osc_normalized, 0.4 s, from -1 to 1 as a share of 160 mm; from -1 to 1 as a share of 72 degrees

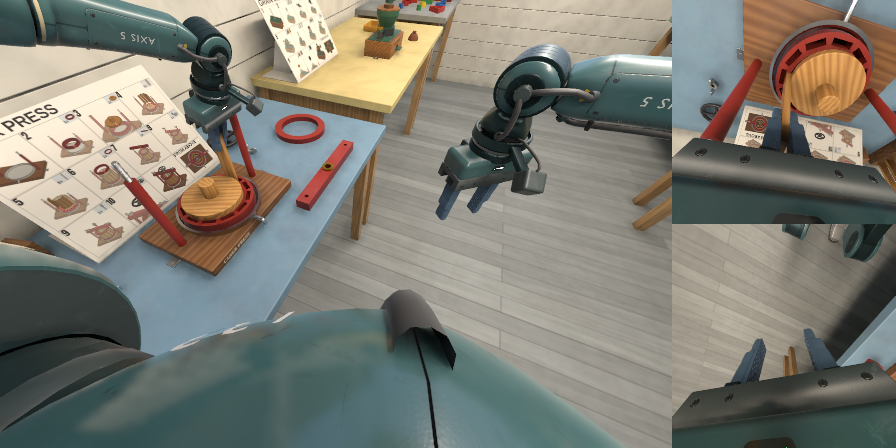R 448 -120 899, 0 1 -100, -49 87 1, 54. L 532 410 894, 5 31 -95, -99 17 0, 9. Base. Head 14 51. Camera 103 19 1221, 61 16 -77, 25 -97 0

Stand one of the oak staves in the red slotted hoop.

[0.000, 0.000, 0.000, 0.000, 0.000, 0.000, 0.01, -0.004, 0.000, -0.135, 0.000, 0.000, 0.000, 0.99, 0.000, 0.000, 0.000, 0.000, 0.000]
